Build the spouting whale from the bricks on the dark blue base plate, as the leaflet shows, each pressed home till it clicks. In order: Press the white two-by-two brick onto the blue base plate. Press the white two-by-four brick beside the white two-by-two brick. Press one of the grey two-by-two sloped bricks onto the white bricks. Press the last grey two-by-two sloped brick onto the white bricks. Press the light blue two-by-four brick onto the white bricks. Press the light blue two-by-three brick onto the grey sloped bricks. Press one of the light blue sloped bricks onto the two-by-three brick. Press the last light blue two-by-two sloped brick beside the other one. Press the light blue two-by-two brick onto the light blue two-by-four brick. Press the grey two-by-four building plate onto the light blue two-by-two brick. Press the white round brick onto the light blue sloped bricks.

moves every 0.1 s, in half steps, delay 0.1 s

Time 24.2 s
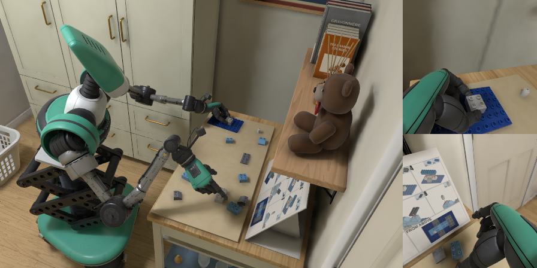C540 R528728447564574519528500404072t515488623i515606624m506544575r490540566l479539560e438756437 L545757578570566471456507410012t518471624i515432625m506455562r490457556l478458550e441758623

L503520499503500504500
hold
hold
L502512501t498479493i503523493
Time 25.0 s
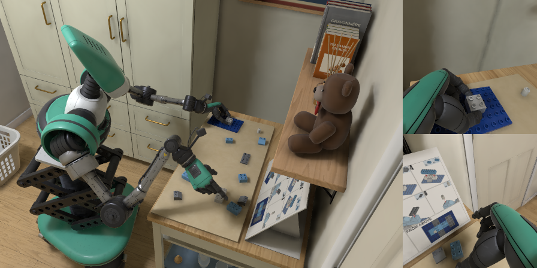C540 R529728447564574519528500404072t515488623i515606624m506544575r490540566l479539560e438756437 L546757578569567472456508411016t518474624i515430625m506455562r490457556l478458550e442758623

L501494498t500502500i500498500
L499482493498504499500t499510500i500492500m500501504r500502503l500501503e508490502
L497468480498508499500t498514500i500488500m500501506r500503504e513488502
L494462450500520500500t498511500i500491500m500500507r500502507l501502506e517490493
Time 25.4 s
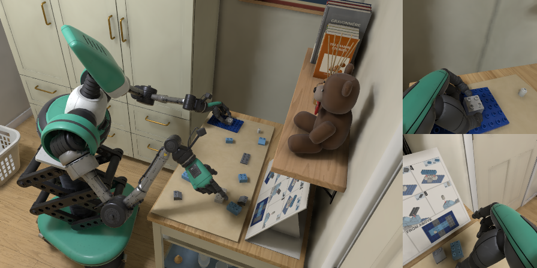C540 R529728447564574519528500404072t515488623i515606624m506544575r490540566l479539560e438756437 L546753576568567470454507412029t517483624i515421625m506456566r490459558l478459553e443756623

L494466420499534502500i500497500m500500506l501501503e521494486
L493472404497540501500m500500505r500501503e521494481
L493482400497542501500m500500504r500500502l500500502e520498479
L493488400497542501500t499500500r500500502e519498476
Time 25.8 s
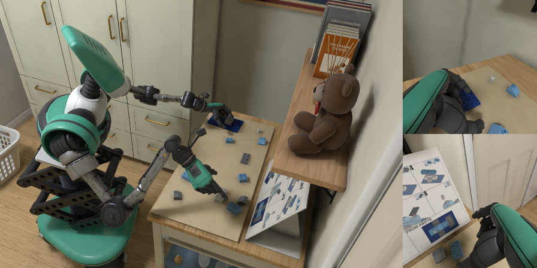C540 R529728447564574519528500404072t515488623i515606624m506544575r490540566l479539560e438756437 L544748557557567453432506427036t516488624i515418625m506456573r490460564l478460556e447755619

L493494400497544501500m500500501r500500502e520498474
L494496398497544501500l500500502e522496471
L494498398499542502500r500500501e525494468
L494498398499542502500e527492465
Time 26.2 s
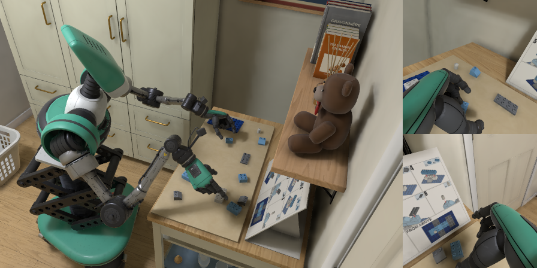C540 R529728447564574519528500404072t515488623i515606624m506544575r490540566l479539560e438756437 L542747535539567437413505451036t515488624i515418625m506456574r490460566l478460559e453754612

L494500398497542501500l501501501e526492462
L495502396497544501500e528490458
L495502396499542502500e531486453
L495504396499542502500e531482448
